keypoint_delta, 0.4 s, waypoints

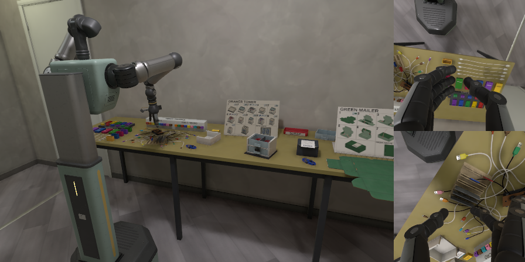R -320 504 1674, 6 100 3, -38 -1 93, 42, tips 0 -31 145, 23 99 132, 0 29 147, -23 101 131. L -804 325 1742, -1 100 1, -95 -1 30, 15, tips 0 17 144, 23 -15 146, 0 -16 146, -23 -15 146. Base. Camera 659, -1 32 95, 100 4 0

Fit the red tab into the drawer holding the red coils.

R410600582484500487544498505t500500500i500504496m500500500r500503498 L499500500496500501505500498t500500500i500500500m500500500r500499500 B500500500
